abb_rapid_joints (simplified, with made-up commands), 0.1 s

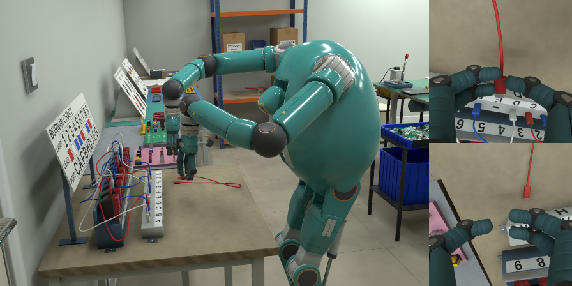R joints 92 32 -81 78 88 -80 -15, 507 -29 93, 2 0 -100, 16 99 0, 19, tips 0 -18 129, 12 18 130, -12 18 131. L joints 57 47 -43 103 61 -101 -23, 478 196 80, 12 3 -99, -21 98 0, 7, tips 0 14 129, 12 -7 130, -12 -13 130. Torso joints 481. Base. Camera 535 1513 587, -11 -95 -29, -99 13 -4
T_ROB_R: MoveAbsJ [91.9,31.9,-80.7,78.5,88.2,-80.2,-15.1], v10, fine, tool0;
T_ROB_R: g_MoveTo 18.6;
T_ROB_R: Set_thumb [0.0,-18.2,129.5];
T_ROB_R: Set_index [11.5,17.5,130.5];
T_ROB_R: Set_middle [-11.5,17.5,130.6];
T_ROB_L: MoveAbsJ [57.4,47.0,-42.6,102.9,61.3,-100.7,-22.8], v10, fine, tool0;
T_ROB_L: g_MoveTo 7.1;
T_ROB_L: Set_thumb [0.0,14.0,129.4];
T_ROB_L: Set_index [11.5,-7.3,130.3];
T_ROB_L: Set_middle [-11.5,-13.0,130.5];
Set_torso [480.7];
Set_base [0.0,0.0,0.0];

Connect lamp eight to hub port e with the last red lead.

T_ROB_R: MoveAbsJ [91.0,24.9,-81.7,71.9,86.9,-78.1,-14.8], v300, fine, tool0;
T_ROB_R: g_MoveTo 18.9;
T_ROB_R: Set_thumb [0.0,-18.1,129.5];
T_ROB_R: Set_index [11.5,16.8,130.8];
T_ROB_R: Set_middle [-11.5,17.4,130.7];
T_ROB_L: MoveAbsJ [57.3,47.0,-42.6,102.8,61.6,-100.8,-22.7], v20, fine, tool0;
T_ROB_L: g_MoveTo 0.0;
T_ROB_L: Set_thumb [0.0,0.4,120.9];
T_ROB_L: Set_index [11.5,3.6,124.0];
T_ROB_L: Set_middle [-11.5,-1.5,124.1];
Set_base [0.1,-0.1,0.0];
